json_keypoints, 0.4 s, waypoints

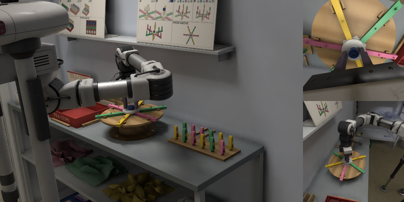R 660 90 115, 1 0 -100, -39 92 0, 39. Base. Camera -351 -1126 642, 65 70 -31, 71 -70 -7
{"arm": {"points": [659.1, 89.7, 234.7, 671.6, 62.5, 114.8, 648.4, 116.9, 114.6]}, "base": [0.0, 0.0, 0.000]}

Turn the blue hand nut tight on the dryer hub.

{"arm": {"points": [660.1, 89.3, 234.9, 669.0, 84.6, 114.9, 652.4, 96.0, 114.9]}, "base": [-0.6, 0.0, 0.000]}
